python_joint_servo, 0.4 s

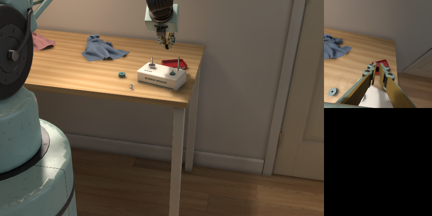R joints 7 65 82 -29 -11 -160, 1153 -116 138, 68 0 -74, 3 -100 2, 12. Torso joints 261. Camera -498 -382 768, 86 15 -49, 18 -98 3
arm.servo_j([0.131, 1.143, 1.429, -0.499, -0.193, -2.787])
arm.gripper.move(0.012)
torso.move(0.261)

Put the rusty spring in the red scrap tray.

arm.servo_j([0.112, 1.284, 1.117, -0.227, 0.103, -2.895])
arm.gripper.move(0.008)
